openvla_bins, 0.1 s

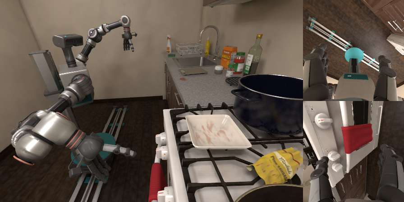R -119 221 478, 72 62 32, -70 63 34, 126, tips 0 -76 145, 23 74 147, 0 74 147, -23 73 147. L -206 -485 1280, 7 88 47, 51 37 -77, 126, tips 0 76 145, 23 -74 147, 0 -74 147, -23 -74 147. Base. Camera 1282, -7 -88 -47

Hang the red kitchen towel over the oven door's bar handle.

done
